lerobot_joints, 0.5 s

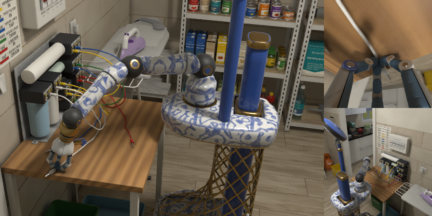R joints -29 79 37 50 118 -55 145, 588 434 16, 32 0 -95, -27 96 -9, 2, tips 0 -9 144, 10 6 145, -7 1 143. Torso joints 583. Base. Camera -39 1747 1075, 14 -87 -48, -98 -18 4
{"j1.pos": -29.4, "j2.pos": 78.6, "j3.pos": 37.4, "j4.pos": 49.7, "j5.pos": 117.8, "j6.pos": -54.6, "j7.pos": 144.9, "grip.pos": 1, "thumb_x.pos": 0.0, "thumb_y.pos": -8.7, "thumb_z.pos": 144.1, "index_x.pos": 9.6, "index_y.pos": 5.9, "index_z.pos": 144.9, "middle_x.pos": -6.7, "middle_y.pos": 1.3, "middle_z.pos": 142.9, "t1.pos": 582.8, "forward.pos": 0.0, "left.pos": 0.0, "turn_left.pos": 0.0}

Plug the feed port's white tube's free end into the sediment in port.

{"j1.pos": -28.4, "j2.pos": 74.4, "j3.pos": 38.6, "j4.pos": 52.0, "j5.pos": 118.9, "j6.pos": -57.1, "j7.pos": 144.4, "grip.pos": 0, "thumb_x.pos": 0.0, "thumb_y.pos": -3.7, "thumb_z.pos": 142.1, "index_x.pos": 0.6, "index_y.pos": -0.1, "index_z.pos": 139.9, "middle_x.pos": -1.6, "middle_y.pos": 0.8, "middle_z.pos": 140.6, "t1.pos": 582.8, "forward.pos": 0.2, "left.pos": 0.0, "turn_left.pos": 0.0}
